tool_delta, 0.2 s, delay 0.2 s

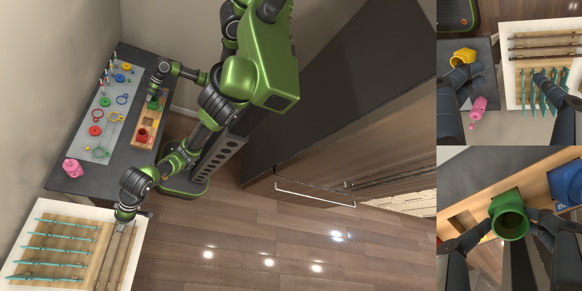R -37 1061 768, 1 100 2, 44 -2 90, 43, tips 0 -30 145, 12 30 147, -12 30 147. L -51 890 101, 0 100 0, -27 0 -96, 70, tips 0 44 146, 12 -43 147, -12 -43 147. Base. Camera 2012, 30 85 43, 94 -33 0

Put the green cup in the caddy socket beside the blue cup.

R501500505500500500485t500508499i500492499m500493499 L500500500500500500501t500500500i500500500m500500500 B500500500
